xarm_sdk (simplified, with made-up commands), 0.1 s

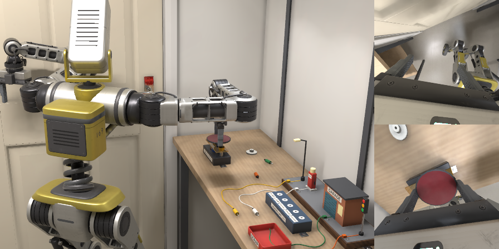R 422 -344 93, 0 0 -100, -92 -38 0, 93. L 169 384 245, 0 0 -100, 0 -100 0, 110. Base. Camera -1456 -842 846, 89 30 -34, 32 -95 1
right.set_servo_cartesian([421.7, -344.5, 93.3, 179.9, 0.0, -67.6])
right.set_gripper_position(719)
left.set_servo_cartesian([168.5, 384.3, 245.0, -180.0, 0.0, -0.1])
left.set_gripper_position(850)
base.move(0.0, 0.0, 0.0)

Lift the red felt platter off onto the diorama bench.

right.set_servo_cartesian([421.7, -344.5, 96.9, 180.0, 0.0, -67.6])
right.set_gripper_position(642)
base.move(-0.1, 0.0, 0.0)
